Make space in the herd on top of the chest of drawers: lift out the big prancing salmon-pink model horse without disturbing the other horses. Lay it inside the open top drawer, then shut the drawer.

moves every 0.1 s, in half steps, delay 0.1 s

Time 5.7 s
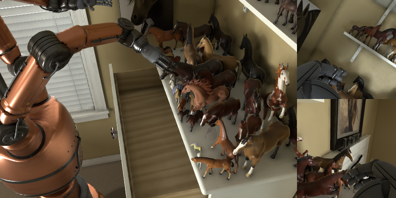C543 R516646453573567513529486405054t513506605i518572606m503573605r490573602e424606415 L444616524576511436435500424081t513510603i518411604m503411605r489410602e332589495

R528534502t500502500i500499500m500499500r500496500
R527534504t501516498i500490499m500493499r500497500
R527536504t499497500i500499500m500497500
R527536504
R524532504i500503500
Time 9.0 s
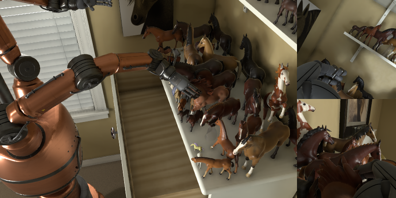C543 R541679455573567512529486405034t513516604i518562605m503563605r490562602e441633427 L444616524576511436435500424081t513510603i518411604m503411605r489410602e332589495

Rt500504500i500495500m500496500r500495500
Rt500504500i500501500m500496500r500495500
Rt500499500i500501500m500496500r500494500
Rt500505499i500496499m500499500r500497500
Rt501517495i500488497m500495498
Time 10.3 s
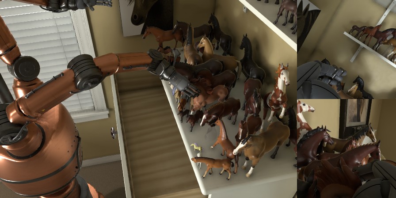C543 R541679455573567512529486405018t513527603i519557605m503558605r490553602e441633427 L444616524576511436435500424081t513510603i518411604m503411605r489410602e332589495

R500496500505502493500t502516494i499486495
R500492500508504488500
R498488499510506485500i499486496
R497488501510504485500t504519493
R497490501508502488500t505522491i498485495m500491497r500495498
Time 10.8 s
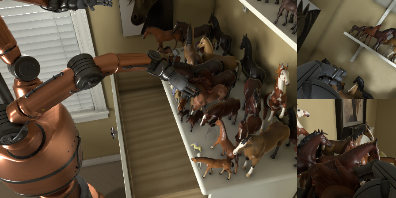C543 R541678455579560513524489404018t511526603i519556605m504557605r490553602e441632427 L444616524576511436435500424081t513510603i518411604m503411605r489410602e332589495

Rt506525489i498483494m500490496
Rt507526488i499482493
R498496499
Rm501490496
R498494499
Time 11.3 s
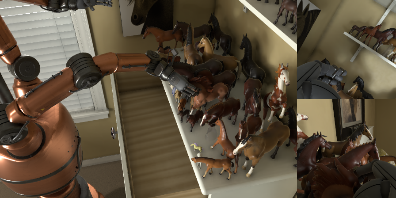C543 R541677455581557514523491403017t511527603i519556605m503557605r489552602e441632427 L444616524576511436435500424081t513510603i518411604m503411605r489410602e332589495

R498484499501502496500
R499472497502504494500
R497460498502504494500
R493452500502504494500
R489440498500504493500
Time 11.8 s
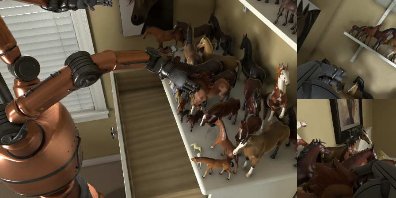C543 R540669454584554513520491403017t511527603i519556605m504557605r489552602e439629427 L444616524576511436435500424081t513510603i518411604m503411605r489410602e332589495

R488432496500504493500
R486426495501504491500
R486424495501504491500t507525489i498481493
R492436494
R493452495501502496500
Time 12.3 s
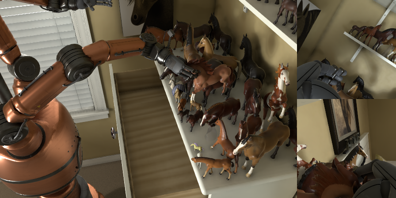C543 R538651453587549510517490402017t512527603i518556605m504557605r489551601e435621425 L444616524576511436435500424081t513510603i518411604m503411605r489410602e332589495

R496474499
hold
hold
hold
R479494488
R457490475501500498500
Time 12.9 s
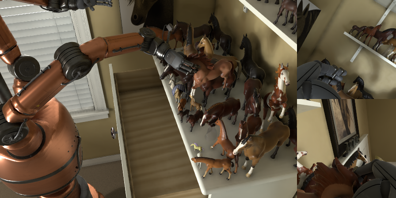C543 R537648453587548510516490402017t512526603i518556605m504557605r489551601e434620425 L444616524576511436435500424081t513510603i518411604m503411605r489410602e332589495

R431486462
R412486451501498498500
R408488444503494499500
R408494439504490501500t507526489i498481492m500490496r501498500
R413502435506486502500
